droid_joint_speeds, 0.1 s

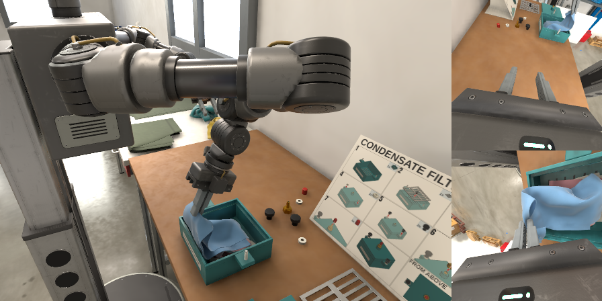R joints 97 37 -125 138 -64 8 -90, 245 -271 972, -45 -4 -89, 89 9 -45, 4. L joints 79 61 -102 100 -30 36 48, 487 240 1015, -2 -85 -53, -100 1 1, 40. Torso joints 832. Base. Camera 81 -813 1454, 36 80 -48, 91 -41 0

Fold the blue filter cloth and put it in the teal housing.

[-0.19, 0.01, -0.04, -0.09, 0.04, 0.05, -0.05, 0.98, 0.00, 0.00, 0.00, -0.01, 0.00, 0.01, -0.01, 0.64, 0.000, 0.000, 0.000, 0.00]
